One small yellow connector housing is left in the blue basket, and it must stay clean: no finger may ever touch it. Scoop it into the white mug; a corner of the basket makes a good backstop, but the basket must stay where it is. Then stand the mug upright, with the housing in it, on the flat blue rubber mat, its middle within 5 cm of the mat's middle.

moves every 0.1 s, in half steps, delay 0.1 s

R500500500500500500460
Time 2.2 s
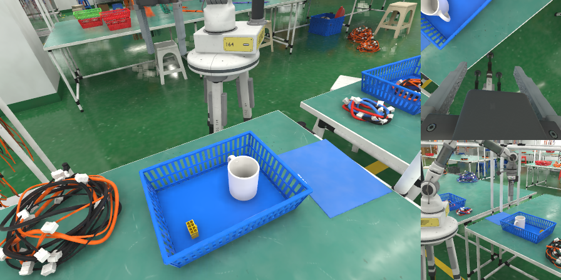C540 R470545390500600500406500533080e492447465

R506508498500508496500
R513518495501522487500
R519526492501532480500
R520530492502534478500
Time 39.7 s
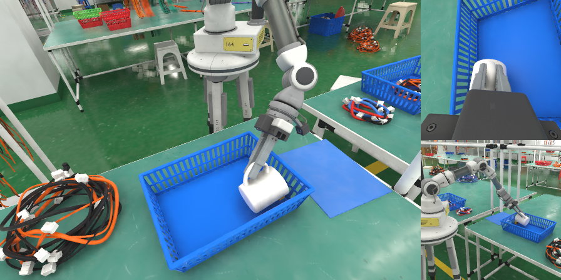C540 R516603336450569447469543585014e523498423

R489480505489500511500
R474486506484500513500
R461494511480498515500
R458500519478494515500
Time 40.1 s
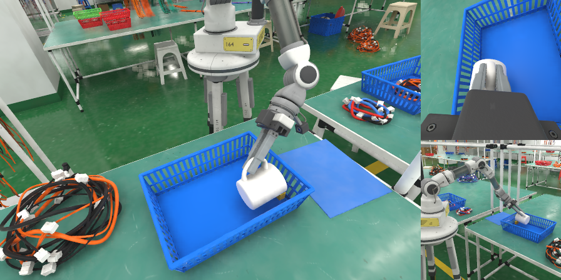C540 R513600337445560443466546582014e526497425

R462504524478494515500
R474504521480496515500
R486504514489498509500
hold
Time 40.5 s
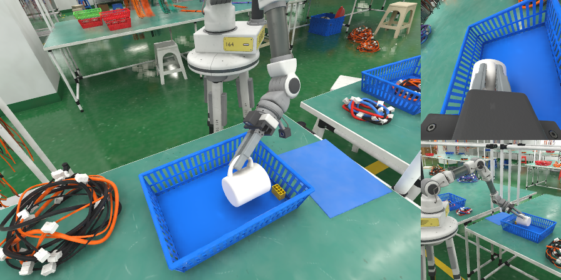C540 R506600341441544432457554573014e531498425

hold
hold
R512496493502496514500
R526492485502494527500
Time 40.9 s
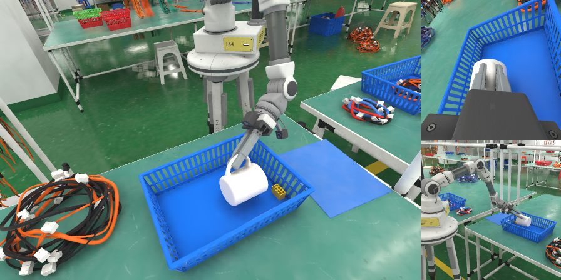C540 R505601342441543431456554572014e531499425

R537492479505492533500
R537492474505492533500
R537496474503492533500
R540498477501492534500
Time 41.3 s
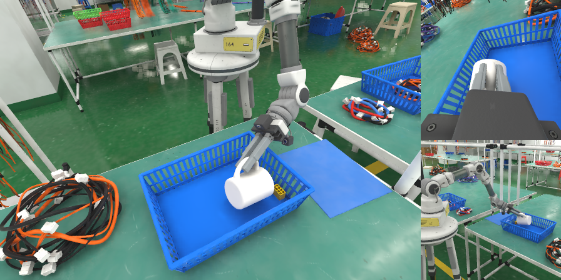C540 R512599337436532430442541571014e538507426

R540498486499492530500
R539498490498492527500
R536500498498492522500
R535502505500490517500
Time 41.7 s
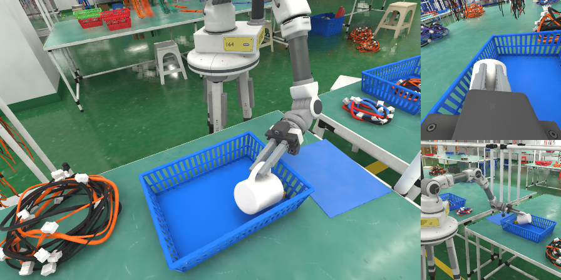C540 R520599334435518426431526568014e545518427

R529502514501486513500
R522502517500482506500e523486514
R514500514502478506500
R507496508506474509500
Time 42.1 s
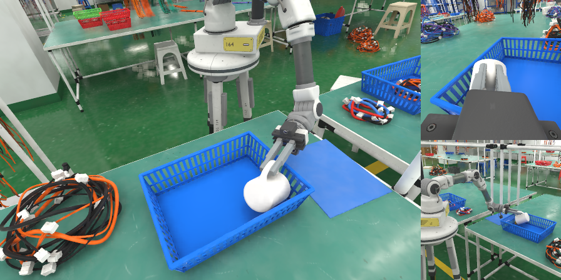C540 R526600336441512420422519560014e550519429

R500498504509476511500
R497498503510478513500
R492498501509480516500
R486498503507482517500
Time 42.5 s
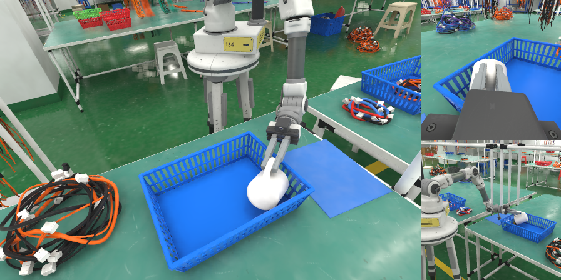C540 R527600337455514412412510546014e551514431

R481498512507488517500
R475498523506496515500
R471498534503508512500
R468498537502516510500
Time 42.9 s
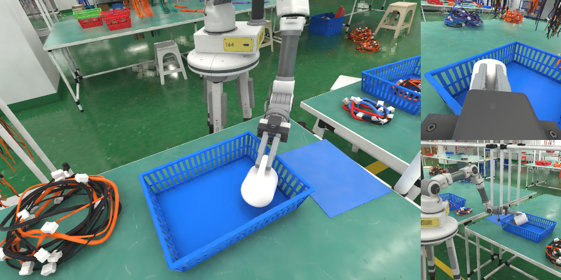C540 R523600340462514409408497538014e552512431

R467500535504524505500
R468500528504528500500
R471500525504526494500
R472500522504522488500
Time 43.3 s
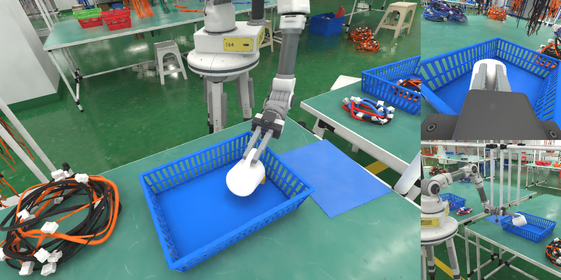C540 R516600347448515416415492552014e552511431

R474500521503522481500
R475502519503524481500
R482502518506524483500
R483504518508522484500
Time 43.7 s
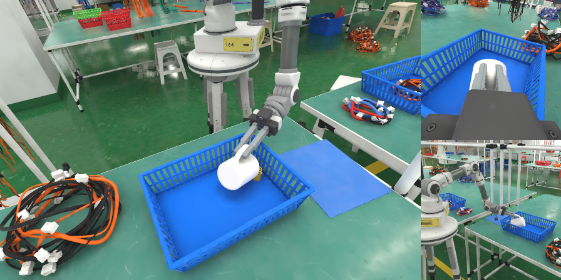C540 R511600351437524427424499565014e548506430

R483504518507522480500
R480506519505524476500
R482504520499522477500
R488504522494520479500
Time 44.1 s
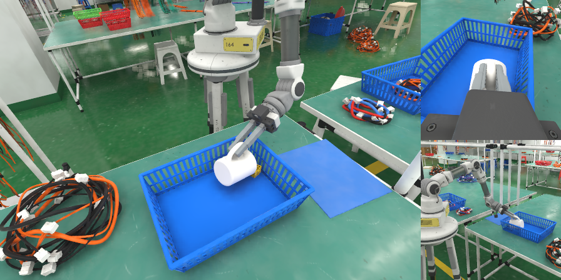C540 R507602355430538440437505577014e542500429

R489504520485514480500
R489502515478508483500
R487500510475502486500
R487500505477498490500
